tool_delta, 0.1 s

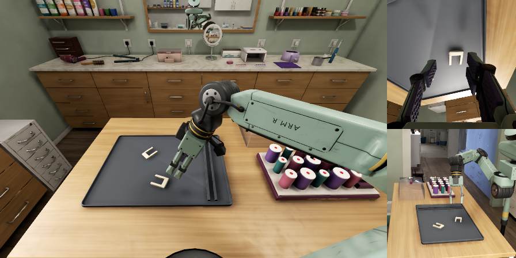R -44 372 294, -41 91 2, -28 -10 -95, 50. Base. Camera 474, 0 63 78, 100 0 0

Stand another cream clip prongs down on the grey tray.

R467515535501497501500 B500500500
